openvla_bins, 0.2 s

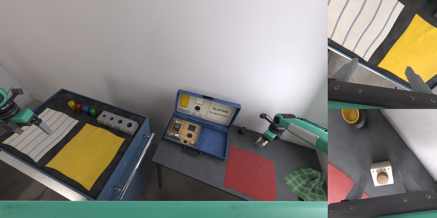R 615 195 867, 0 65 76, 81 -44 38, 74. L -543 93 585, 0 65 76, 100 0 0, 110. Base. Head 0 49. Camera 827, 0 -65 -76

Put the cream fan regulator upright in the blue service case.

128 133 134 128 128 128 172 128 128 128 128 128 128 255 128 128 128 128 128
